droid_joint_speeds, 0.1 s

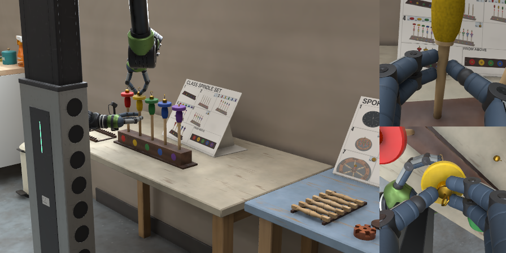R joints -42 17 83 38 -97 97, 409 152 265, 2 -3 -100, 65 -76 4, 8, tips 0 -14 144, 12 12 145, -12 11 146. L joints 24 -11 48 99 -83 -54, 404 151 145, 97 -26 0, -26 -97 0, 7, tips 0 11 145, 12 -12 146, -12 -12 146. Torso joints 837. Base. Camera -1139 -1610 740, 70 66 -26, 68 -73 0

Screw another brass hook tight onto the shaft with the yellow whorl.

[-0.15, -0.29, 0.38, -0.79, 1.12, 2.00, 1.00, 0.000, 0.014, -0.009, 0.000, -0.012, -0.005, 0.000, -0.011, -0.008, -1.04, -0.18, 0.14, 1.46, 0.84, -0.46, 1.00, 0.000, 0.000, 0.000, 0.000, 0.000, 0.000, 0.000, 0.000, 0.000, 0.000, 0.000, 0.000, 0.00]
